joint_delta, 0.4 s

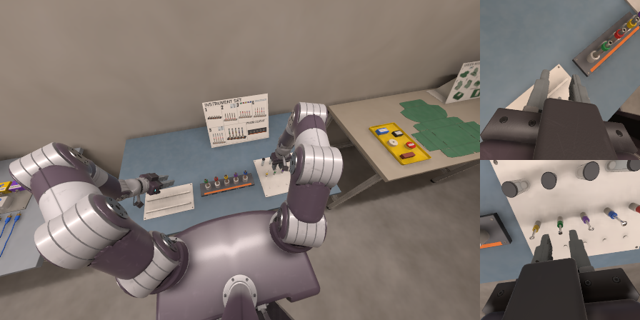R joints 21 39 42 81 0 19 -21, 416 -329 95, -1 0 -100, 0 -100 0, 30. L joints 34 25 49 95 -96 -42 17, 421 248 179, 43 -52 -74, -76 -65 1, 34. Torso joints 856. Base. Camera 11 -16 890, 53 -12 -84, -23 -97 0

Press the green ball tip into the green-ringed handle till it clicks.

R500519501486497491503500 L500501500500500500501500 B500500500
